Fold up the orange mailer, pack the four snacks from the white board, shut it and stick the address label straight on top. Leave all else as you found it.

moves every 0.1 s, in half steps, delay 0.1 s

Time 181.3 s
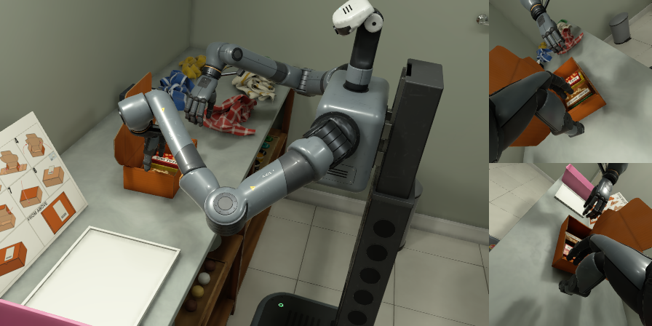C531 R487699650497600500456499410046t517516623i526578625m506578624r485578621e577678699 L457698570499600501481501402066t516495624i527412625m506412625r484412620e511678491

R444486544496442544500 L461486435520538527500
R443488546496440544500 L450490466525550537500
R441488545495440543500 L447492484528552541500
R441486545496442544500 L446494491530552541500
R440486547496442544500 L446494491530552541500
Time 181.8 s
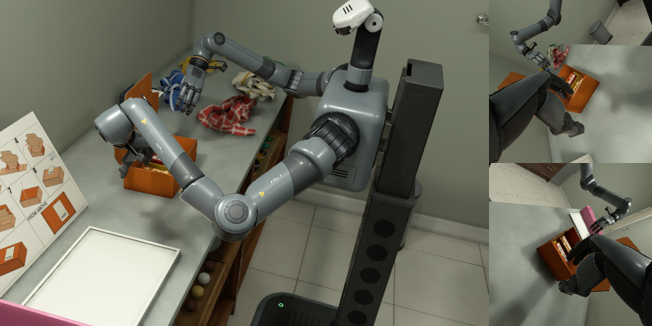C531 R471695661463592485511488401046t517516623i526578625m506578624r485578621e566679694 L446694555477594524447509416066t516495624i527412625m506412625r484412620e514678487

R444488544496444544500 L448494492529550539500
R446488541497448539500 L449494493527546538500
R453490536498456533500 L459496496523540533500
R474494522500474521500 L476496498512522520500
R493498508 L494498499503506506500
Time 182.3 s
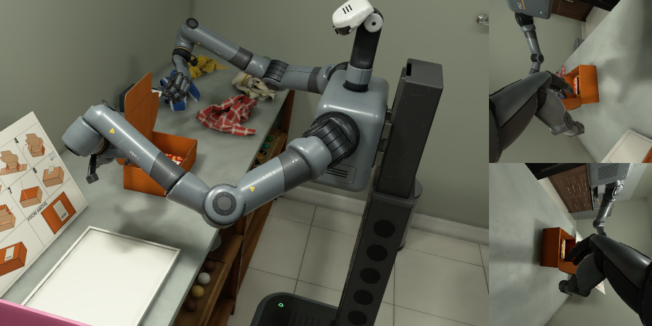C531 R456691671446572457560497420046t517516623i526578625m506578624r485578621e547667684 L432692554467573560414502450066t516495624i527412625m506412625r484412620e507677496

hold
hold
hold
L497502501
R498500499 L496502498
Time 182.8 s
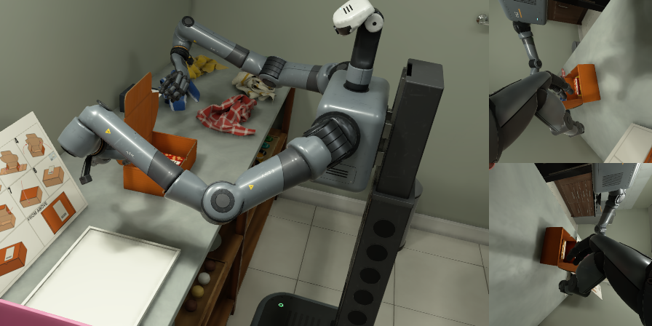C531 R455691672445571456563500422046t517516623i526578625m506578624r485578621e545666683 L431691554466571562412500452066t516495624i527412625m506412625r484412620e507677497

R498500499
hold
L500500500
hold
Lr500501501
R495500479 L504500523t501494500i500504500m500505500r501505501
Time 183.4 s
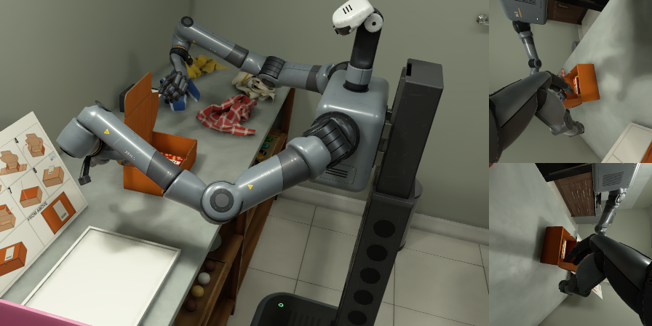C531 R454691672445571456563500422046t517516623i526578625m506578624r485578621e545666683 L431692554466571562412500452066t516495624i527412625m506412625r484412621e506677497

R487500445 L512500557t501490500
R482500421 L516500579t500495500i500504500m500505500r500505500
R480500416 L515498584t500496500i500505500m500505500r500505500
R487502429500512500500 L518498571500488500500t500497500i500505500m500505500
R496502445500528500500e539544517 L519498552500472500500t500501500i500501500m500501500
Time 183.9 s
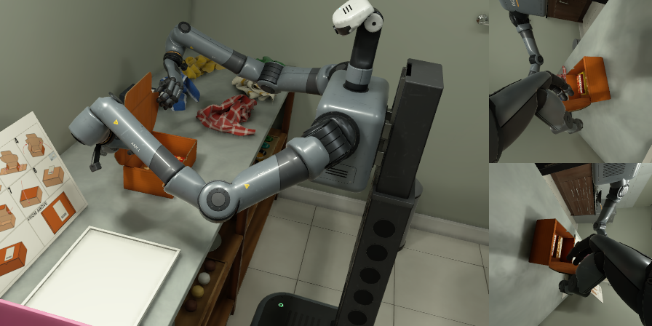C531 R450691655445571457562500421046t517516623i526578625m506578624r485578621e544670680 L434692571466571561413500451052t517487624i527418625m506419625r484420621e505680502

R509500464499542502500 L522498530502458501500t500490499i500505499m500503499
R516498475499550502500 L523498517502450501500t500499500i500502500m500501500
R518500480500552500500 L523498508502448501500t500492499i500505499m500503499r500504500e547526453
R516500479500552500500 L525498509502448501500t500502500i500499500m500500501r500500499e544520458
R514502475499552502500 L525500514502448501500e537520470
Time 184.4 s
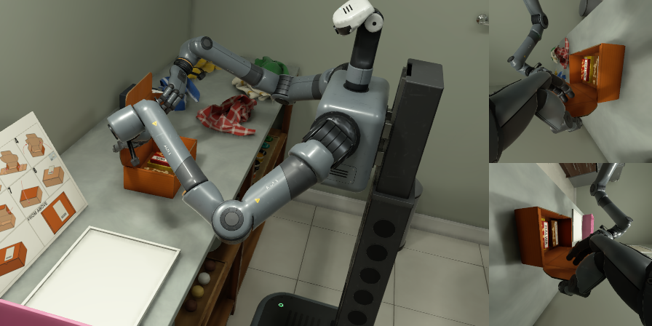C531 R452691648432571484524500403048t517514623i526578625m506578625r485579621e557682686 L438692577443571542440500420044t517483623i526424624m506422624r485422621e514688495

R513502473501552503500 L523500520500448500500t500502500m500499500e529522484
R512502470502552501500t500502501 L523498524500448500500
R508502465500552500500t500503501 L523498529502448501500
R504502459500552500500 L522500535502448501500i500501500m500501500r500502500
R502502451502552501500t500505500 L522500542500448500500t500490500i500504500m500502500r501506500
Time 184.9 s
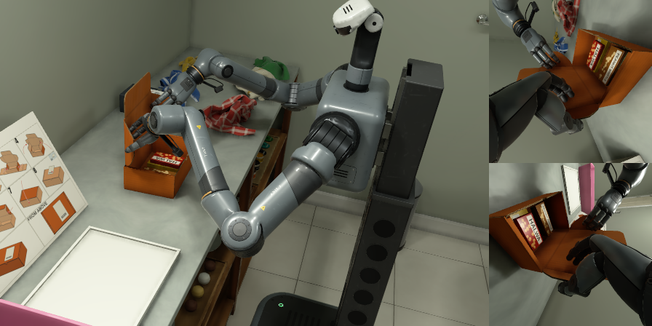C531 R456691641432571517475500403049t516513624i526578625m506578625r485578621e567689688 L444692582430571510485500401051t517489623i526422624m506422624r485421620e521694492

R498504446502552501500e467536448 L520500550500448500500t501484499i499507500m500504500
R495502443502552501500t500504500 L519502556500448500500t501482498i499508499m500504499
R523494458502528501500t501503500 L538494530500472500500t500502500i500496500m500498500r500496500
R569484488500490500500 L568484485502512501500t500508501
R590480515488472498500 L576478448510528494500t500511501e553512433
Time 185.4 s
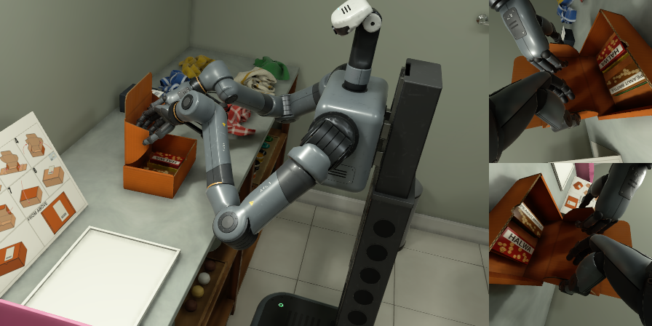C531 R459690629442571539444500417046t516516624i526578625m506578625r485578621e560696677 L452691591431571487520501402039t517480623i526426624m506424624r485424621e518700506

R580478533470478493500 L560478437524520481500
R555484544457492487500t500499500 L534484439533508473500t500501500
R534490546451500485500t500498500 L513490443538500468500t500498500
R527490547452504483500 L508492445537496466500
R529488546452506483500e539522492 L508490445537496466500
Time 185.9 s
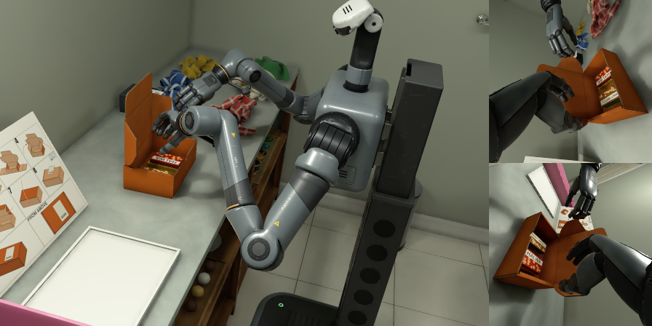C531 R476686638444583506453474415045t517516624i526578625m506578625r485578621e579699686 L464687577446583516511525404048t517486624i526421624m506422624r485422621e534705492

R530488544451506485500 L509488446539496467500
R528490545451506485500 L509490446539494467500
R528490545451506485500 L508492445537494466500
R529492543451506485500 L508494448537494466500e539524517
R523494533463504489500 L508494461530496475500e530518516
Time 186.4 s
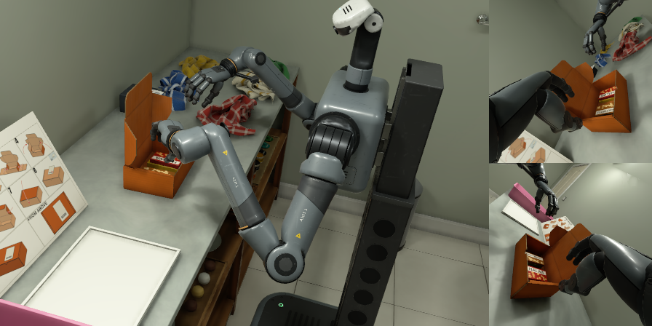C531 R485683649456584470443447437046t517516624i526578625m506578625r485578621e589705683 L468684563471584545528552419047t517485624i526421624m506422624r485422621e547711492

L502498483
R501500503
hold
hold
hold
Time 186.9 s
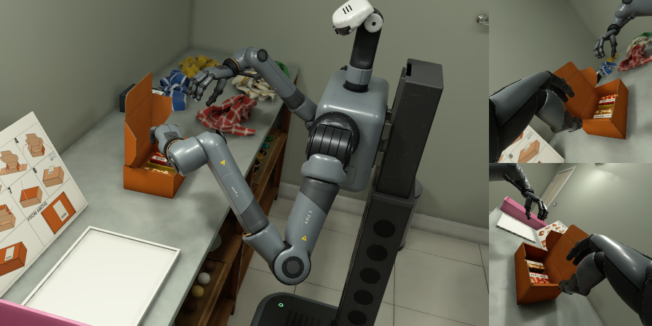C531 R487682652458582460441443444046t517516624i526578625m506578625r485578621e592707681 L469683560477582553533558425047t517485624i526421624m506422624r485422621e551713494

L502498501
R503498499 L504498502
hold
hold
hold
Rt500491500i501510500m500509500r499511500
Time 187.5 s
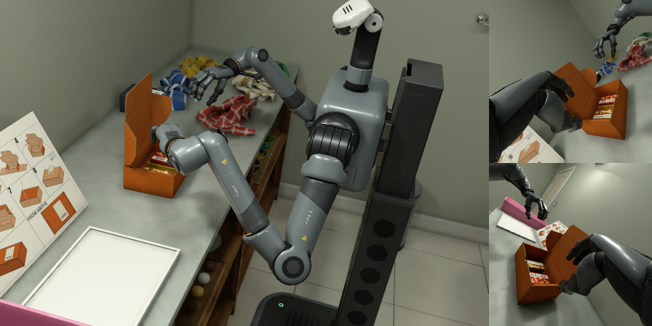C531 R488682651458582461441443443046t517516624i526578625m506578625r485578621e593707681 L469683560477582553533557425047t517485624i526421624m506422624r485422621e551713494

Rt500481500i501508501m500518501r498517500
Rt501479500i502518499m500518501r498517499
Rt500482498i502518497m500518499r498517498
Rt500488497i502518496m500518497r498517496
Ri502517495m500518497r498517495
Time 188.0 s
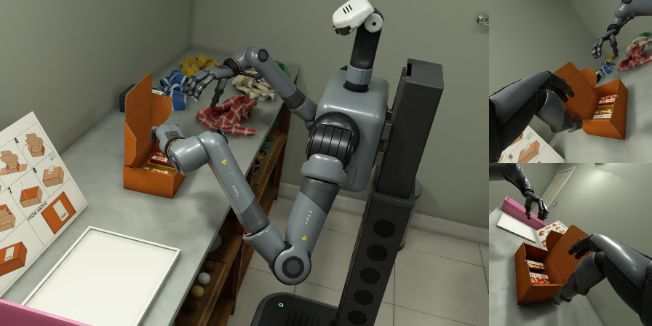C531 R487682651458582461441443443091t517492623i528599623m506601625r483601620e593707681 L469683560477582553533557425047t517485624i526421624m506422624r485422621e551713494

Rt500496499i502517494m500518495r498517494
Ri502516493m500518494r498516493
Ri502515491m500517492r499512494
Ri501512492m500517491r499509495
Ri501511492m500513492r499506497
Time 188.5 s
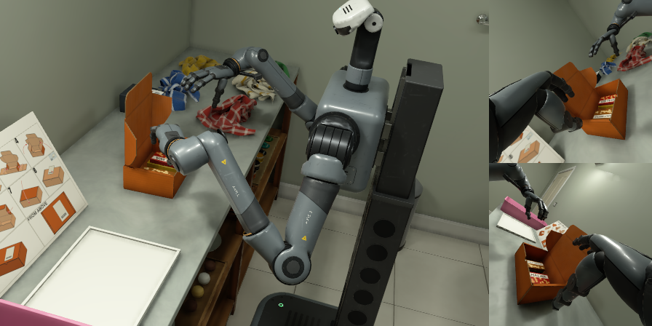C531 R487682651458582461441443443096t517487622i531625613m506630616r480626611e593707681 L469683560477582553533557425047t517485624i526421624m506422624r485422621e551713494

Ri501511491m500509495r500505498
Ri501508492m500506496r500505498 Lt500506500i501492501m500492501r499492500
Ri501505494m500505497r500505497 Lt500518500i501491501m500482501r498483500
Ri501506493m500505497 Lt501521500i502482499m500482501r498483500
Rm500504497 Lt500518499i502482498m500482500r498483498
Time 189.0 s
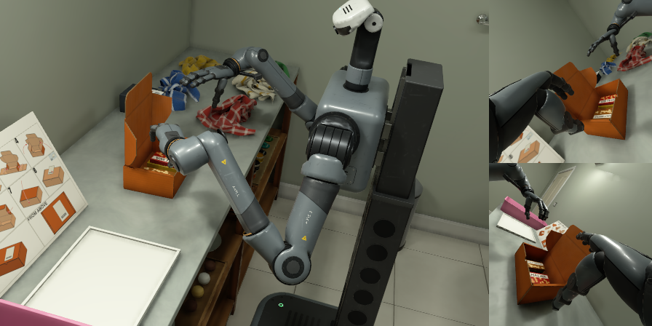C531 R487682651458582461441443443096t517487622i533638601m506645608r479635606e593707681 L469683560477582553533557425068t517496624i527413625m506410626r484410621e551713494

Rm500504497 Lt500513498i502483497m500482498r498483496
Rm500504497 Li502483495m500482497r498483495
Li502483493m500482495r498483494
Rm500503497 Li502484493m500482494r499485494
Li502486492m500483492r499489495
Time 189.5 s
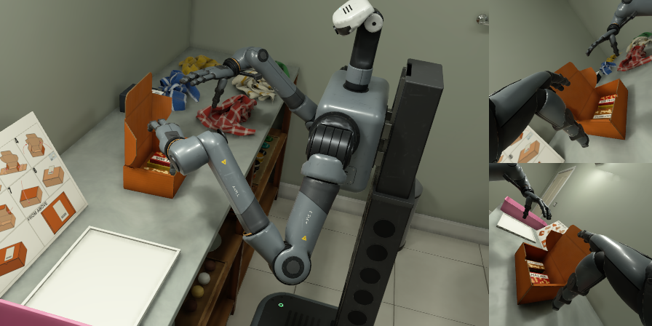C531 R487682651458582461441443443096t517487622i533642597m506651603r479636606e593707681 L469683560477582553533557425096t517513622i530384618m506381622r481384615e551713494

Li501489492m500483490r499492496
Li501492494m500486491r499494497
Li501490491m500490494r500495498
Li501489490m500494496r500496499
R496496498497500496500 Li501490490m500495497r500496498
